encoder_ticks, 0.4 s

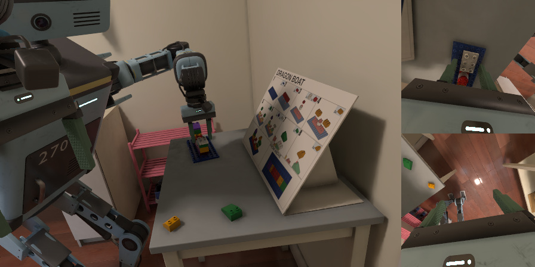R joints 13 133 35 112 129 -81 40, 443 -303 282, 0 0 -100, 0 -100 0, 110. L joints 139 61 -110 128 -89 80 5, 416 264 78, -1 0 -100, -87 -49 1, 49. Torso joints 289. Base. Camera 709 -466 423, -35 86 -39, 94 31 -15
2199,3565,2443,3322,3519,1127,2503,110,3626,2737,795,3503,1040,2959,2105,49,289,0,0,2048

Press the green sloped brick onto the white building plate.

2199,3565,2443,3321,3520,1126,2502,110,3652,2676,804,3471,1077,2962,1965,49,288,0,0,2048
